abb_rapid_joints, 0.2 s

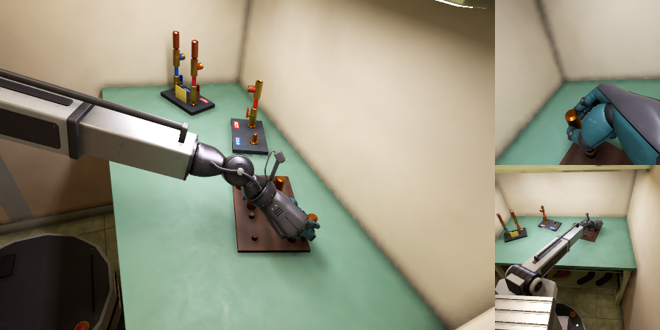R joints 25 79 189 -39 -26 110, 809 -390 88, 77 0 -63, 1 -100 0, 19, tips 15 30 122, 24 63 123, 6 64 122, -8 29 69, -16 30 60. Torso joints 634. Base. Camera 422 -683 605, 40 66 -64, 90 -41 15
MoveAbsJ [25.2,78.8,189.4,-39.4,-25.8,109.9], vmax, fine, tool0;
g_MoveTo 18.9;
Set_thumb [14.6,29.7,121.9];
Set_index [23.9,63.2,123.0];
Set_middle [6.2,63.9,122.3];
Set_ring [-7.9,28.7,69.4];
Set_little [-16.3,29.9,59.6];
Set_torso [634.1];
Set_base [0.0,0.0,0.0];

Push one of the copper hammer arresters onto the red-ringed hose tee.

MoveAbsJ [24.7,81.5,179.3,-34.1,-27.1,103.7], vmax, fine, tool0;
g_MoveTo 4.1;
Set_thumb [17.0,45.9,116.4];
Set_index [22.6,54.7,121.0];
Set_middle [5.6,58.2,119.7];
Set_ring [-8.0,27.8,65.5];
Set_little [-16.3,30.3,58.4];
Set_base [0.1,0.1,0.0];
